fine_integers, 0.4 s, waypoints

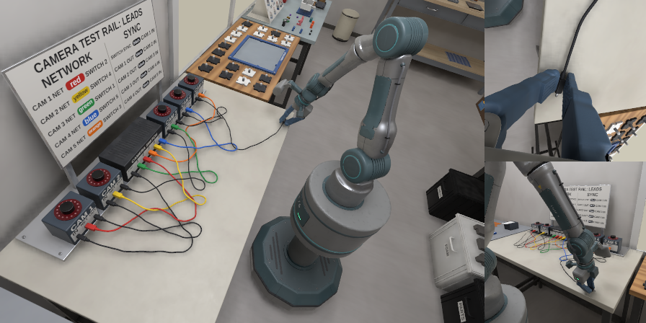R 228 -387 21, 31 -15 -94, 84 -42 34, 11. Base. Camera 615 606 842, -16 -65 -74, -98 5 17
22800,-38665,2060,24129,14864,2723,1118,0,0,0

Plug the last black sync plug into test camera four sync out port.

25796,-38807,9060,22888,17046,2907,0,-52,-48,0
